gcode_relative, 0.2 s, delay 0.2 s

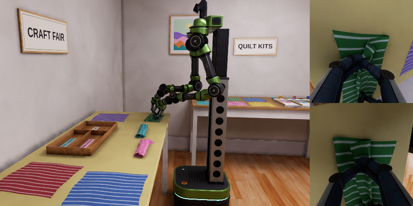R 408 -46 819, 0 0 -100, -100 8 0, 0, tips 0 -2 143, 12 2 146, -12 3 145. L 403 112 825, 41 -10 -91, 90 -14 42, 0, tips 0 6 146, 12 -6 147, -12 -6 147. Base. Camera 250 2167 1326, 8 -98 -18, -100 -8 1

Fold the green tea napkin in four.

T1 G91 G1 X5.9 Y-0.4 Z1.5 A0.1 B1.2 C-0.7 S12.8
T1 M100 (thumb) 0.0 -4.2 1.0
T1 M100 (index) 0.0 3.6 0.9
T1 M100 (middle) 0.0 3.4 0.6
T2 G91 G1 X0.0 Y0.0 Z0.0 A0.0 B0.0 C0.0 S0.5
